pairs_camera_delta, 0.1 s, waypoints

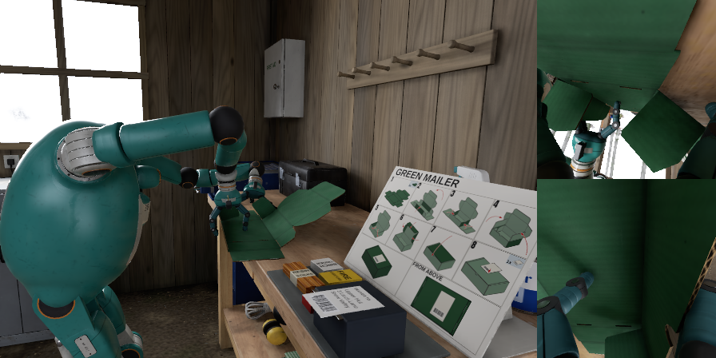R -133 174 1200, 4 96 28, -98 9 -18, 83, tips 0 -52 144, 12 49 146, -12 48 147. L -66 138 1359, -6 77 -64, 99 13 6, 126, tips 0 101 126, 12 -100 130, -12 -102 129. Base. Camera 375, 1 -99 -16

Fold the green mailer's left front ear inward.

R: position x=-1 y=+15 z=+1 rotation rx=-1.0 ry=-0.6 rz=+2.6 grip=-1 thumb thumb_x=+0 thumb_y=+2 thumb_z=+2 index index_x=+0 index_y=+1 index_z=+1 middle middle_x=+0 middle_y=+0 middle_z=+0 | L: position x=+0 y=+2 z=-9 rotation rx=+0.2 ry=+0.8 rz=-0.1 thumb thumb_x=+0 thumb_y=+1 thumb_z=+0 index index_x=+0 index_y=-2 index_z=-2 middle middle_x=+0 middle_y=+0 middle_z=-1 | base forward=+0 left=+0 turn_left=+0.0
